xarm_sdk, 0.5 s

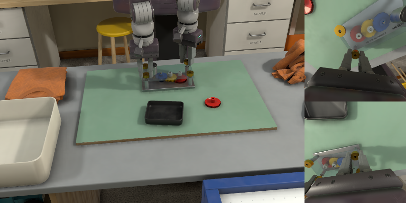R 437 -72 843, -1 0 -100, 7 -100 0, 23. L 350 76 842, -1 0 -100, -56 -83 0, 23. Base. Camera 1485 22 1493, -80 -6 -59, -4 100 -5
right.set_servo_cartesian([437.1, -71.5, 842.9, -179.8, 0.3, 4.1])
right.set_gripper_position(211)
left.set_servo_cartesian([349.7, 76.2, 842.5, 179.9, 0.3, -34.3])
left.set_gripper_position(211)
base.move(0.0, 0.0, 0.0)

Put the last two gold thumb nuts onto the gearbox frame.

right.set_servo_cartesian([436.8, -71.5, 841.1, -179.9, -0.2, -7.9])
right.set_gripper_position(174)
left.set_servo_cartesian([350.5, 75.9, 840.3, 180.1, -0.1, -46.8])
left.set_gripper_position(173)
base.move(-0.1, 0.1, 0.0)
